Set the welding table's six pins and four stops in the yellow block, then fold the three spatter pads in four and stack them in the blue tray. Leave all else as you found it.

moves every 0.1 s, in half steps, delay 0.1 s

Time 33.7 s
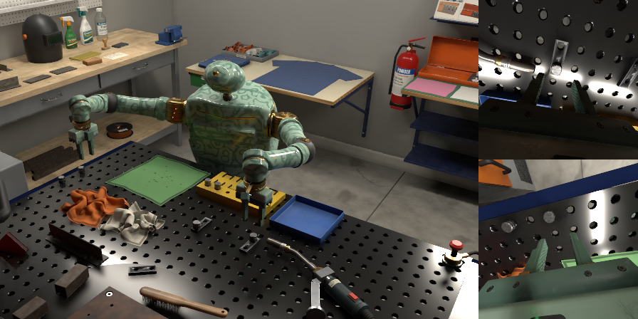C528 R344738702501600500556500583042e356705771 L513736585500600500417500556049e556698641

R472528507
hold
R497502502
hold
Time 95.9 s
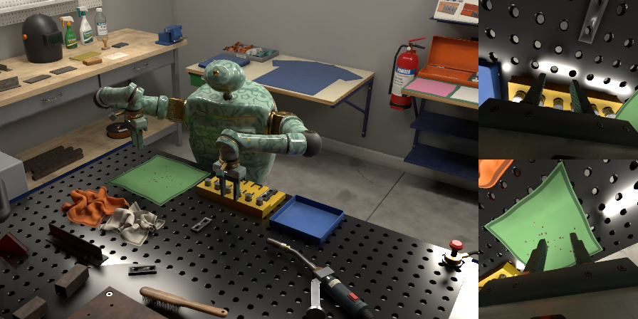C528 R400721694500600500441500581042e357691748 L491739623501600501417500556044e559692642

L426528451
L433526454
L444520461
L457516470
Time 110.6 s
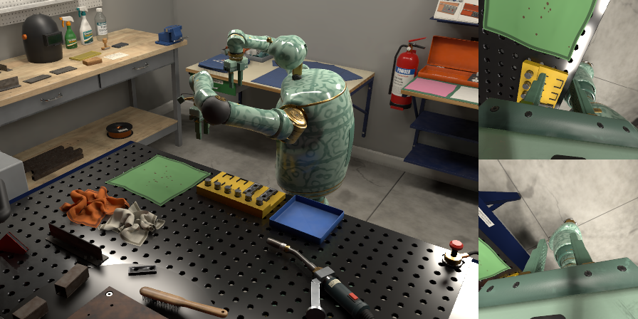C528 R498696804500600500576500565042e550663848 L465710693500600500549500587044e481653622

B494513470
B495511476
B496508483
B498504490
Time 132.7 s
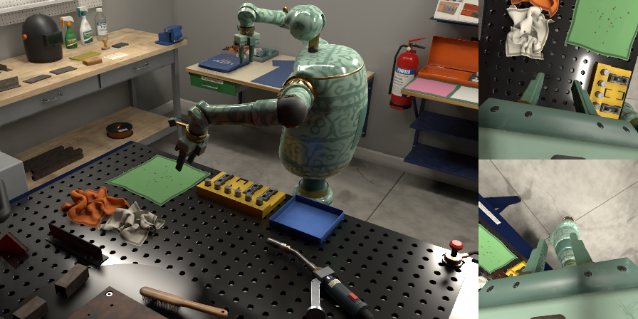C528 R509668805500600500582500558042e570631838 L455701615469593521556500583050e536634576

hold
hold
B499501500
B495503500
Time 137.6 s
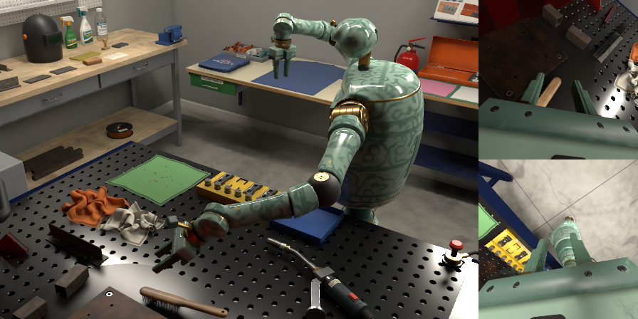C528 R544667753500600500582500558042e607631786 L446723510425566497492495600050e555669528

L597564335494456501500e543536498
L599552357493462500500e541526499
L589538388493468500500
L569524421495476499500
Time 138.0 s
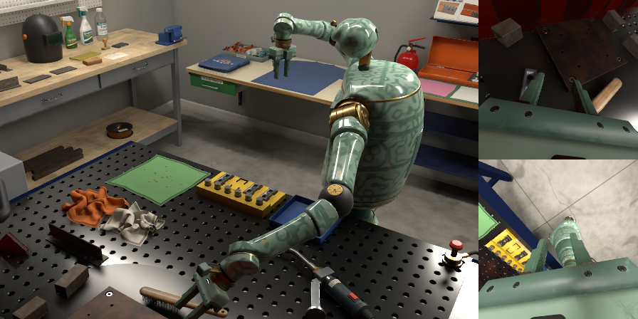C528 R545667753500600500582500558042e607631786 L466736478429565474463498593050e564677527

L541512455495486499500
L517504481497494499500
L503500493
hold
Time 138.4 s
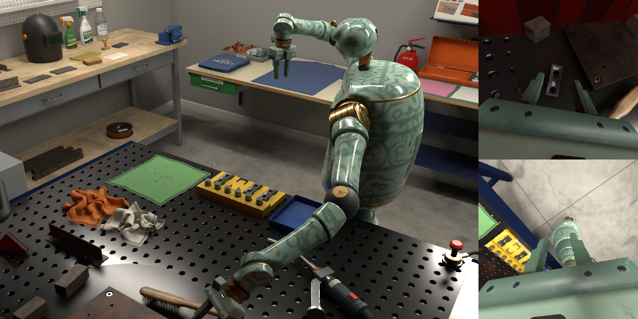C528 R545668753500600500582500558042e607631786 L474738470431564466456500590050e568678527

hold
L500500500500500500497
L500502500
L500506500
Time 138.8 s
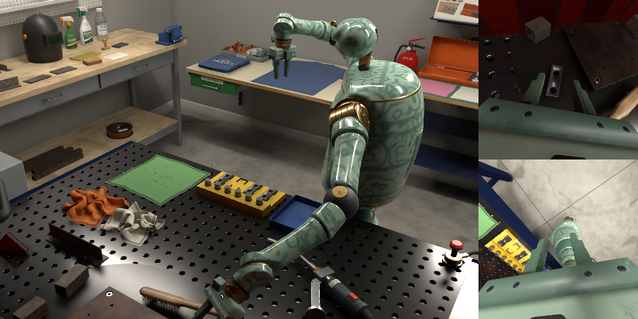C528 R545667753500600500582500558042e606631786 L473738470431564466455500590047e568679527

L500508500
L500510500
L499510498
L499510498
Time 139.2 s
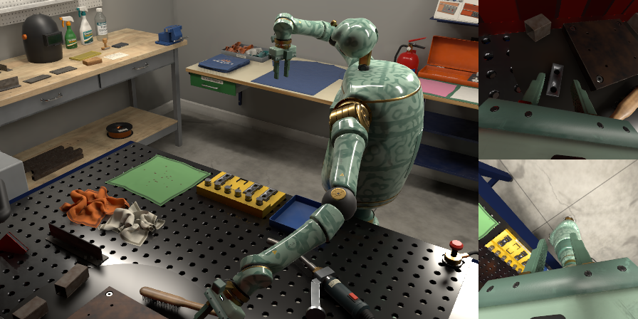C528 R545667753500600500582500558042e606631786 L473740470431564466455500590047e567680528

L500512500
L500512500
L499510498
L499510498
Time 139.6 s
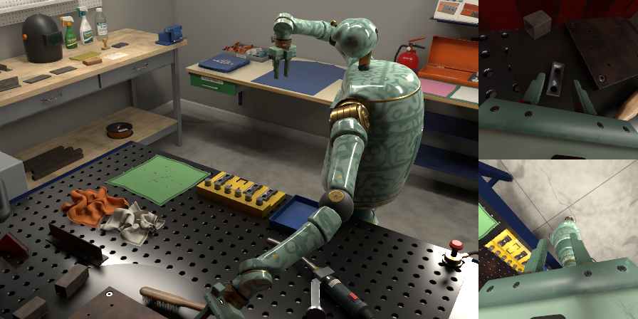C528 R545667753500600500582500558042e606631786 L473743469431564466455500590047e565683529

L499510498
L499510498
L500510500
L500512500
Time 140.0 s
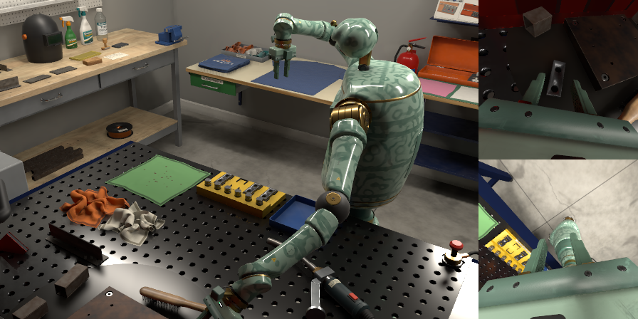C528 R545667753500600500582500558042e606631786 L473745469431564466455500590047e563685531

L499512498
L499510498499502498500
L500510500
L500510500
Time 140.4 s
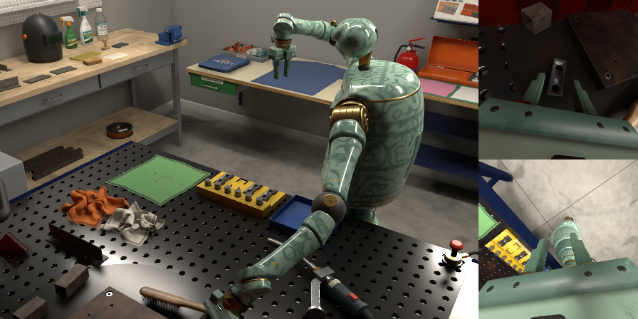C528 R545668753500600500582500558042e606631786 L473748469432565466456501590047e561687532

L500510500
L500510500
L500512500
L500512500
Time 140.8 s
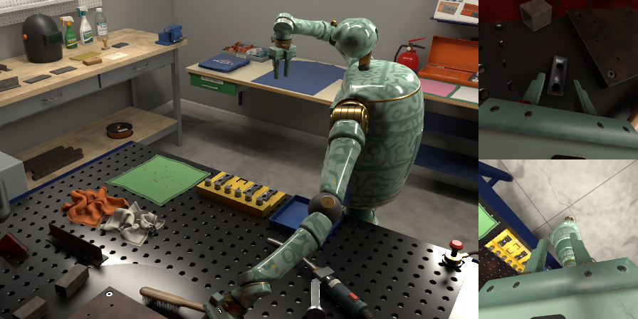C528 R545667753500600500582500558042e606631786 L472750469432565466456501590047e559689534

L500510500
L500510500
L502512499
L500510500
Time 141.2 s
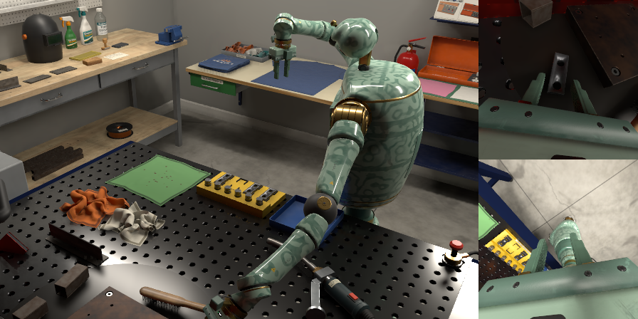C528 R545667753500600500582500558042e606631786 L472753469432565466456501590047e557690536

L501508502
L501506502
L500502500
hold
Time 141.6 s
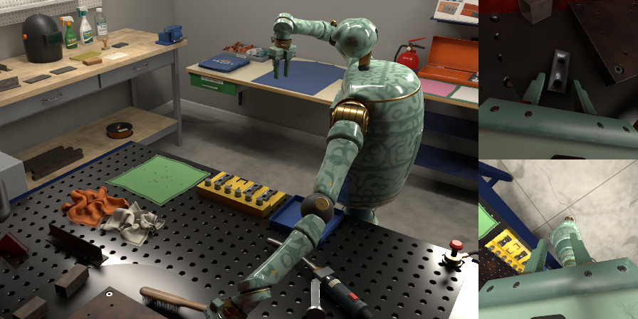C528 R545667753500600500582500558042e606631786 L472755469432565466456501590047e555691538

hold
L501498497500500500493
L502498496500500500468
hold
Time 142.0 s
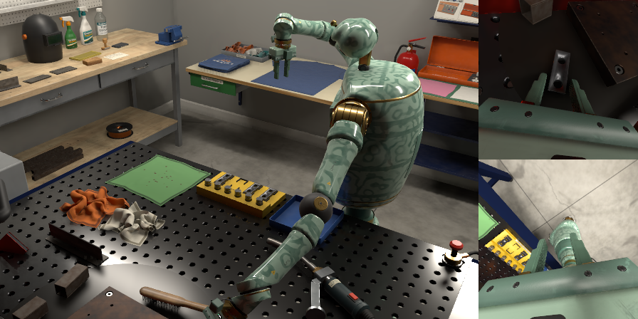C528 R545667753500600500582500558042e606631786 L472754469432565466456501590029e554691538

L502500499
L502500499
hold
hold
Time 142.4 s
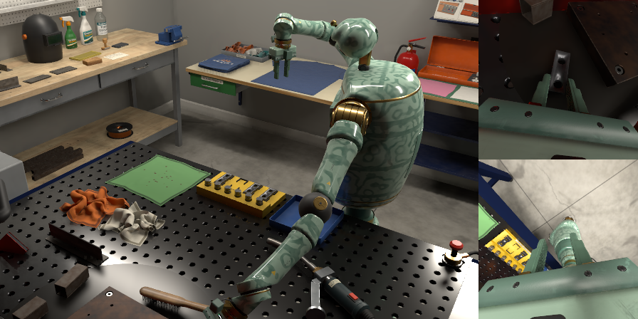C528 R545668753500600500582500558042e606631786 L473754468432565466456501590029e553691538

hold
hold
L502502499
hold
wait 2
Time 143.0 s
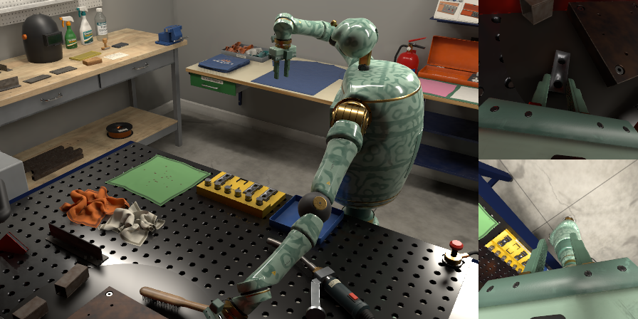C528 R545668753500600500582500558042e606631786 L473754468432565466456501590029e553691538

L502498499
L502494499
L502488499
L503484501
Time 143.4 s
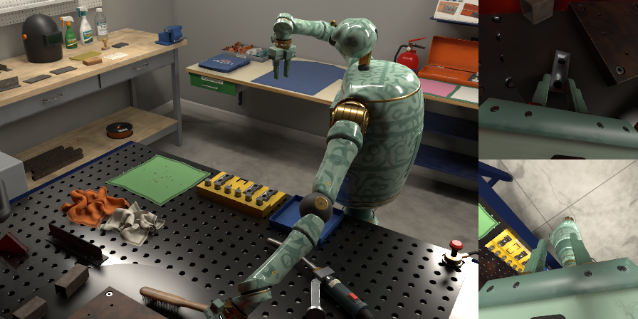C528 R544668753500600500582500558042e606631786 L473754468432565466456501590029e554691538

L504480500499500503500
L504478502
L502484503
L501494502500500500500
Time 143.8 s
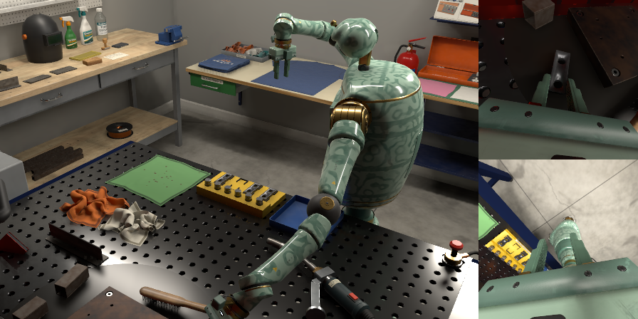C528 R545667753500600500582500558042e606631786 L473751468431564466456500590029e559689534

hold
hold
L503484501
L505468501
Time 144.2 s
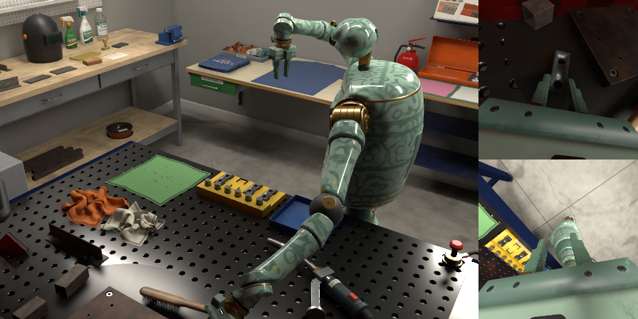C528 R544668753500600500582500558042e606631786 L473750469432565466456500590029e560689534

L509452504
L512444512
L513448534501506502500e558450468
L515456556501512502500e564470478
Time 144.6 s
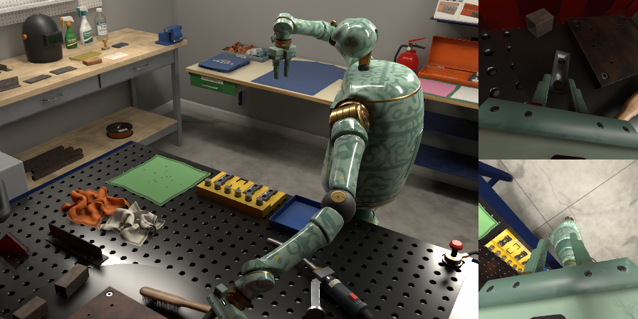C528 R544667753500600500582500558042e606631786 L475742469432565466456501590029e568681528

L518470569498514501500e566490489
L516480574499514503500
L511488577499516503500
L503492580501516502500
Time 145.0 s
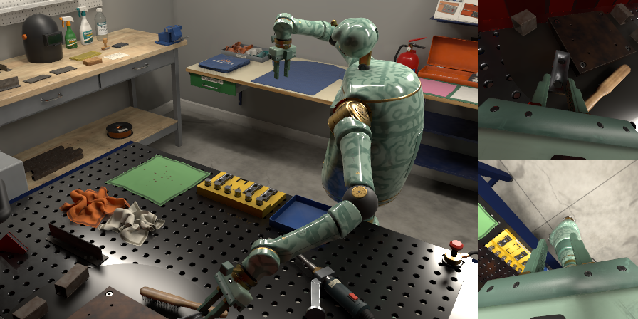C528 R545668753500600500582500558042e607631786 L478736484429564472464500593029e581677525

L495496582501516502500
L490498581500516500500
L487500580500516500500
L484502579500516500500
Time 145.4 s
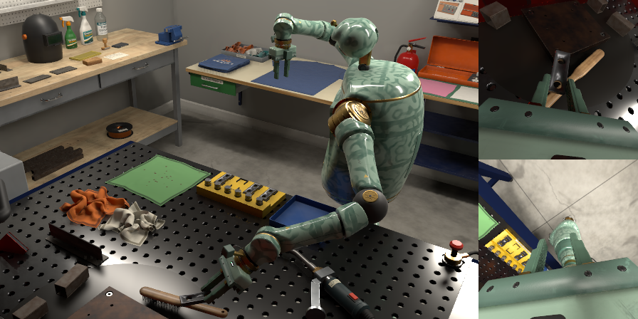C528 R545668753500600500582500558042e606631786 L478735501426564481475500597029e587680526

L483502580501514502500
L483500580499514503500
L484502579498516501500
L485502581500516500500
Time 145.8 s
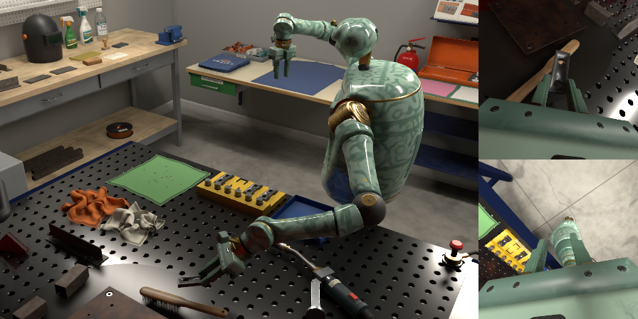C528 R544667753500600500582500558042e606631786 L474736518424564489486500599029e587684527

L484500579501516502500
L483500580500516500500
L484502579500516500500
L485502581500514500500
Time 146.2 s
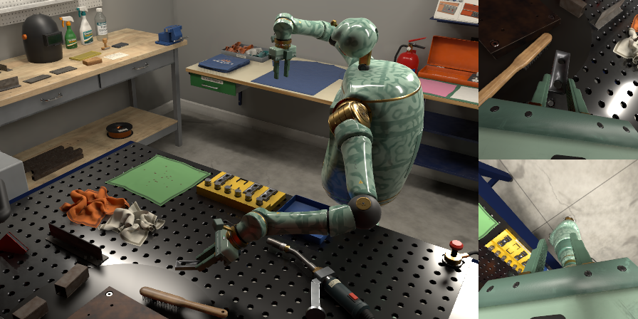C528 R545667753500600500582500558042e606631786 L471737535423564498497501600029e583687528

L485502581501514502500
L485500581501516502500
L486502578500516500500
L487506580500516500500
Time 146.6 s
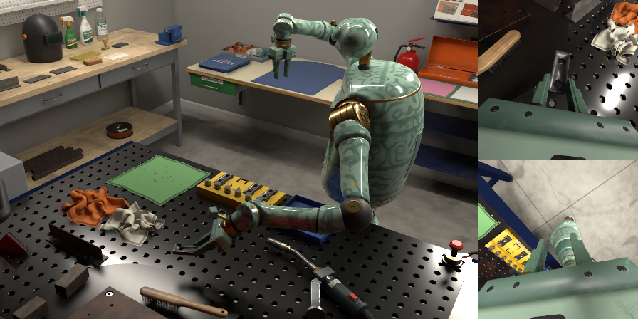C528 R545668753500600500582500558042e606631786 L467737552423564506508501600029e578690530

L489512579501514502500
L493518579501512502500
L497524576500512500500
L498528575500512500500
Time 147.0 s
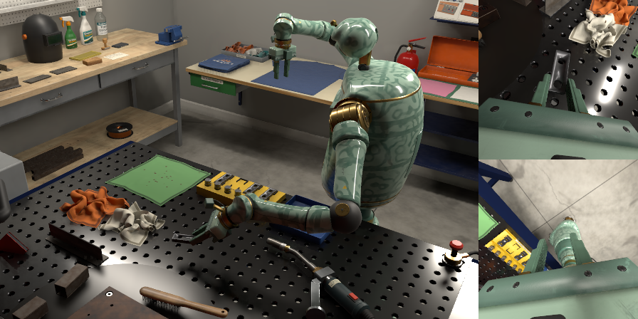C528 R544668753500600500582500558042e606631786 L465740569424564513518501598029e573695534

L500530574503512501500
L499528573503512501500
L499526568500512500500
L500522558500510500500
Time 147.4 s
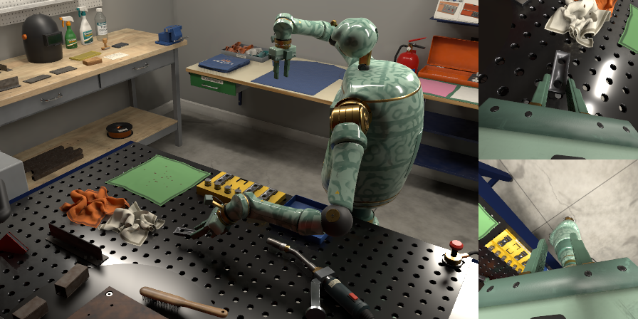C528 R545668753500600500582500558042e606631786 L464747585426564520527500596029e569703541

L500518547500508500500
L501512532
L501506518501502502500
hold
